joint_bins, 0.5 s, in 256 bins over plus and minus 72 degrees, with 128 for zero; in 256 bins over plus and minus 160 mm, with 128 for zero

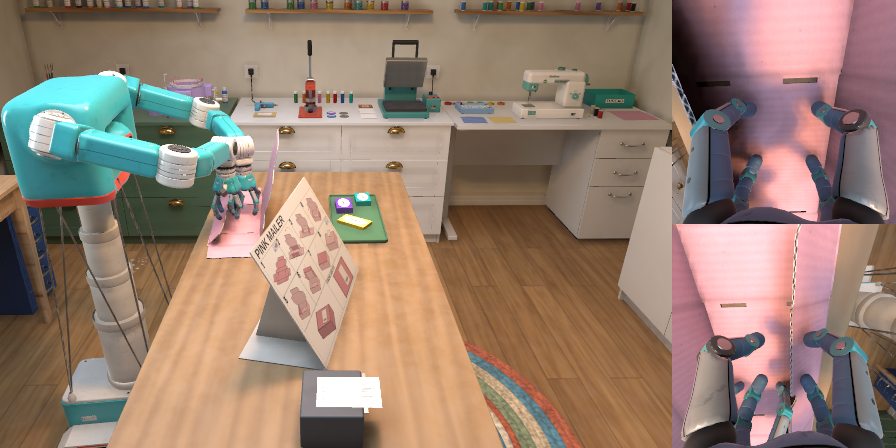R joints 73 28 -77 91 -102 82 124, 399 -57 51, 0 2 -100, -68 73 2, 59, tips 0 -36 123, 37 0 124, 0 36 123, -36 0 123. L joints 70 21 -75 75 -105 81 109, 443 53 15, 0 -1 -100, 74 67 0, 79, tips 0 47 124, 47 0 123, 0 -46 123, -46 0 123. Torso joints 501. Base. Camera 565 -1668 773, 10 90 -43, 99 -10 1

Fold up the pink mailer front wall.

128 128 128 128 128 128 128 90 128 128 128 128 128 127 128 128 128 128 128 128 128 128 128 128 128 128 128 169 128 128 128 128 128 129 128 131 129 127 128 128 128 128 128 128
